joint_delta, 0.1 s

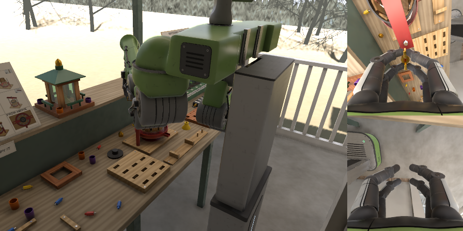R joints 85 -21 66 66 124 143 123, 113 -583 114, 0 -1 -100, 10 -99 1, 19, tips 19 -18 146, 18 17 146, -18 18 147, -18 -17 147. L joints -41 56 31 29 115 154 135, 538 -197 316, 0 0 -100, -94 35 0, 1, tips 18 7 147, 18 -9 147, -18 -6 146, -18 10 146. Torso joints 715. Base. Camera -246 657 785, 47 -76 -44, -84 -55 5

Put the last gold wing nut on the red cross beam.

R500500500500500500500501t500500500i500500500m500501500r500500500 L497506490502503497506499t500488495i500518492m500516492r500485493 B500500500
